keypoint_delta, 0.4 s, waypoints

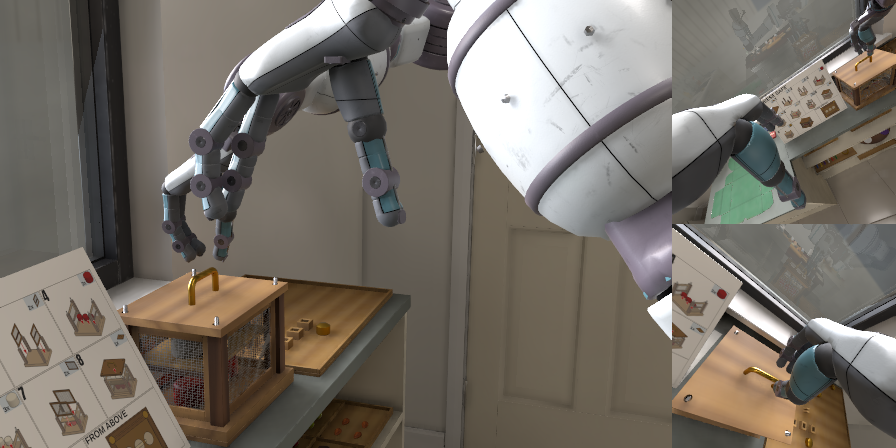R -187 306 1168, 9 99 12, -91 3 42, 24, tips 22 36 153, 33 81 154, 9 80 154. L -26 133 662, 0 100 0, 94 0 -33, 119, tips 21 14 152, 30 -130 154, 6 -130 154. Base. Camera 543, 0 23 97, 100 0 0

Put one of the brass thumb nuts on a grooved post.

R506493651503501493493502492t500499500i500501500m500502500 L500499502500501500500501500 B500500500
